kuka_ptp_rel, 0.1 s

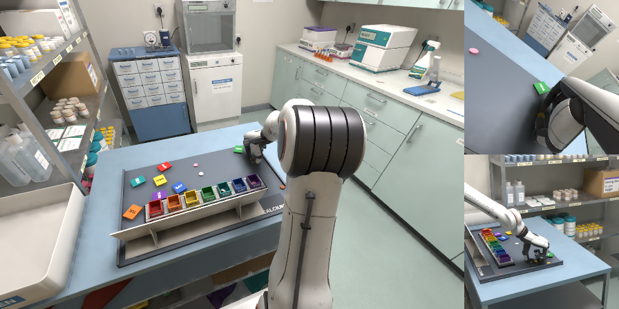R joints 26 20 104 28 31 -62, 661 -207 11, 0 0 -100, 100 0 0, 3, tips 25 48 155, 26 82 157, 9 62 99, -14 57 88, -30 56 79. Torso joints 395. Base. Camera 22 126 632, 72 -27 -64, -34 -94 0

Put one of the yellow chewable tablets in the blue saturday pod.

PTP_REL {A1 0.00, A2 -0.21, A3 0.04, A4 -0.24, A5 0.17, A6 0.17}
GRIP(0.6)
SET_ring({ring_x -0.4, ring_y 1.0, ring_z -0.8})
